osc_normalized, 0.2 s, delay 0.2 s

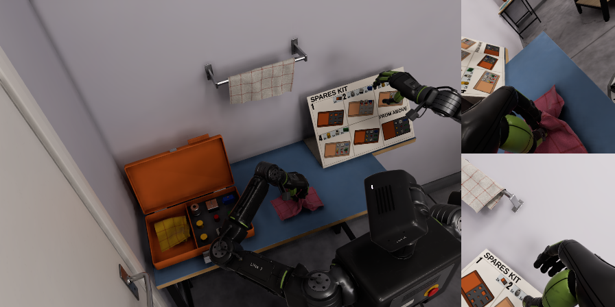R 462 -314 352, 70 8 -71, 70 9 71, 46, tips 15 16 125, 21 77 125, 4 77 125, -13 78 122, -28 80 109. L 436 38 40, 3 -1 -100, 8 100 -1, 0, tips 16 -39 123, 21 -54 125, 4 -53 125, -13 -49 122, -27 -50 109. Base. Camera -305 486 1152, 69 -21 -69, -42 -89 -15

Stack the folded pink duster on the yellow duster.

[0.000, 0.000, 0.000, 0.000, 0.000, 0.000, 0.03, 0.000, 0.000, 0.000, 0.000, 0.000, 0.000, 0.000, 0.000, 0.000, 0.000, 0.000, 0.000, 0.000, 0.000, 0.000, 0.001, -0.001, 0.118, 0.000, 0.000, 0.000, 0.99, 0.000, 0.000, 0.000, 0.000, 0.000, 0.000, -0.004, 0.012, 0.003, 0.000, 0.000, 0.000, 0.000, 0.000, 0.000, 0.000, 0.000, 0.000]
